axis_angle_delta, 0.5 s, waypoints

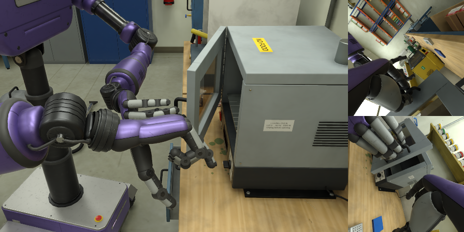R 881 -558 240, 57 -7 -82, 53 79 30, 81, tips 26 9 218, 26 154 220, 10 77 130, -17 71 116, -37 69 104. L 793 -330 257, 98 -3 19, 3 100 1, 0, tips 26 -69 216, 36 -91 218, 7 -94 219, -22 -98 213, -48 -94 191. Camera 988 -1104 772, -22 82 -53, 97 25 -1

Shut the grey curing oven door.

right position: 0.0 0.1 0.0; rotation: -0.16 -0.39 0.91 0.1; gripper: 8.1; thumb: 0.0 0.0 0.0; middle: 0.0 0.0 -0.1; ring: 0.0 0.0 0.0; little: 0.1 0.0 0.0
left position: 10.5 -0.3 0.0; rotation: -0.05 0.06 1.00 11.8; thumb: 0.3 -2.2 -0.8; index: -0.1 1.0 -0.4; middle: 0.0 0.7 -0.3; ring: 0.0 0.4 -0.2; little: 0.0 0.1 0.0
